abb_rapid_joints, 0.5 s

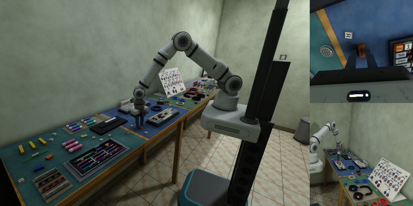R joints -33 50 98 0 33 50, 528 304 25, -1 0 -100, -31 -95 0, 25. Torso joints 592. Base. Camera 35 1050 523, 43 -83 -36, -88 -47 3
MoveAbsJ [-32.9,49.9,98.0,0.3,32.5,50.4], vmax, fine, tool0;
g_MoveTo 24.8;
Set_torso [592.1];
Set_base [0.0,0.0,0.0];

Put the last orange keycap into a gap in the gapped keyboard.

MoveAbsJ [-32.9,51.3,97.8,0.4,31.2,50.6], vmax, fine, tool0;
